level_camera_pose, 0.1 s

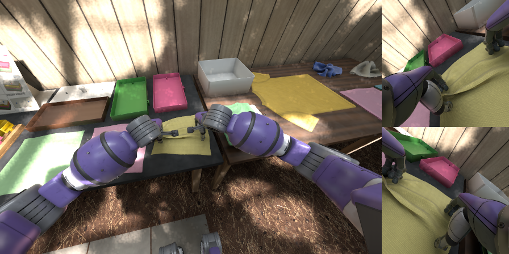R 42 467 353, 0 100 1, -20 -1 98, 69, tips 14 6 125, 21 91 126, 4 88 125, -12 89 121. L -134 468 319, 0 100 3, 20 3 -98, 32, tips 15 -28 123, 21 -72 125, 4 -77 125, -13 -73 122. Base. Camera 482, 0 78 63, 100 0 0
R511617338500600501480499598069t500500500i500500500m500500500r500500500 L466617330500600503520503402032t500500500i500500500m500500500r500500500 B500500500

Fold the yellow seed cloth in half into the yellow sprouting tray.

R511618338500600502480498598078t501493499i500501499m500504500r500503500 L466618330500600502520502402076t500528501i500479500m500484500r500482500
